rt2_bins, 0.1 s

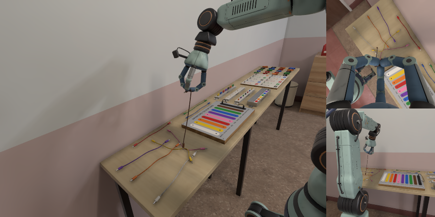R 425 91 277, 16 39 -91, 43 -85 -29, 4, tips 0 -10 133, 7 4 131, -11 6 133. Base. Camera 53 584 495, 66 -62 -42, -72 -69 -9

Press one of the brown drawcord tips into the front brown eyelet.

0 132 115 131 132 136 103 254 128 128 128 128 128 128 128 128 128 128 128 128
